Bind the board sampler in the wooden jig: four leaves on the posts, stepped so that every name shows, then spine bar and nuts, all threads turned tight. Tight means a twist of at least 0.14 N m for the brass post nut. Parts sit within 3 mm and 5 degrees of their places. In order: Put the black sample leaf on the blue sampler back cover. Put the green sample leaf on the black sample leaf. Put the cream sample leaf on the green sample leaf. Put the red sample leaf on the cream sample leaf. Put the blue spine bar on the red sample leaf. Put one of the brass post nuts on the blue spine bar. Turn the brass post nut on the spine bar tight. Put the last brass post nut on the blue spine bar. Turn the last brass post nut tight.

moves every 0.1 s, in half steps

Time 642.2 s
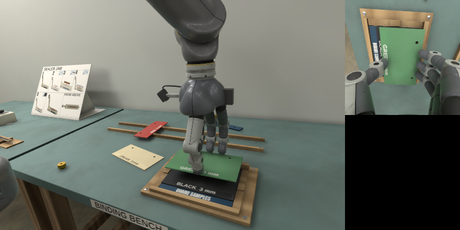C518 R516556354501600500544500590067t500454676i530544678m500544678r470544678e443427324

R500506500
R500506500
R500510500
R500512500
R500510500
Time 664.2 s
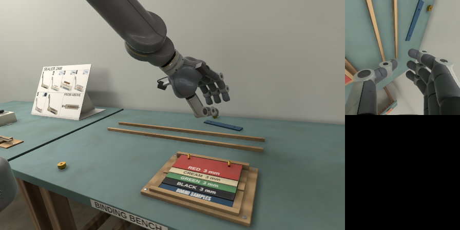C518 R530538394561570536533435568021t500476676i530521678m500520678r470520678e425421335

R538506597503506521500t500501500i500500501m500501500r500501500
R530506582494504532500t500500501i500500501r500501501
R525504562487504536500
R522506551484504537500
R517510547483504535500
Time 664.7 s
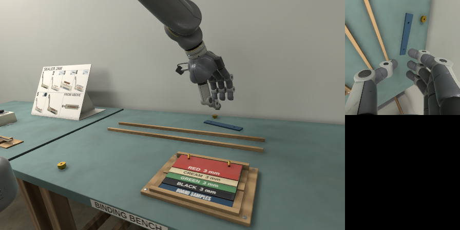C518 R539541416538589526556456570021t500477676i530521678m500521678r470521678e443431342

R517514541480504533500
R517516541481502531500
R515516537483504528500
R514516533485504524500
R512516532484504521500
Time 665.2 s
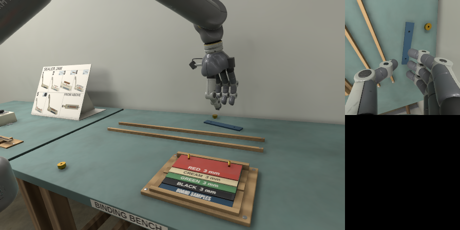C518 R542545426512599509566485574021t500477676i530521678m500521678r470521678e459451357

R512520529487504518500
R512530529491504513500
R512536529494502510500
R512538529492502509500
R507540522495502506500
